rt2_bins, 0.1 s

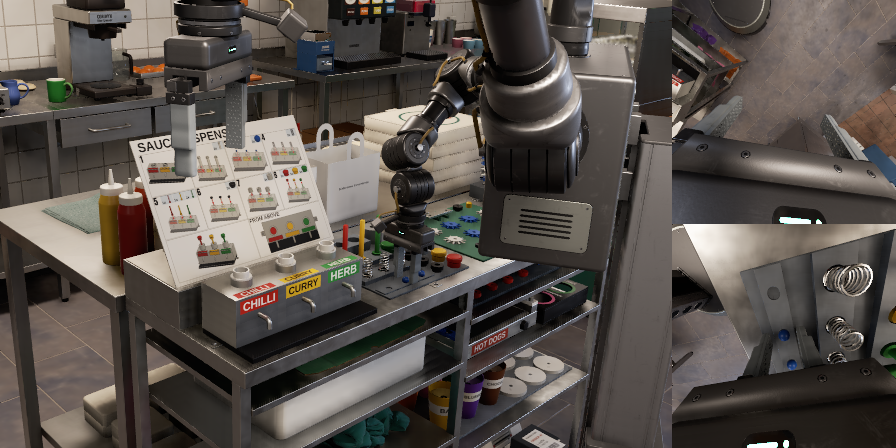R 344 -390 21, 0 0 -100, 87 -49 0, 35. L 387 501 523, 0 0 -100, 0 100 0, 110. Base. Camera 23 1252 746, 27 -90 -34, -95 -30 3

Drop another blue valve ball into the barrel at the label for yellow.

0 127 128 128 128 128 128 175 128 128 128 128 128 128 0 128 128 128
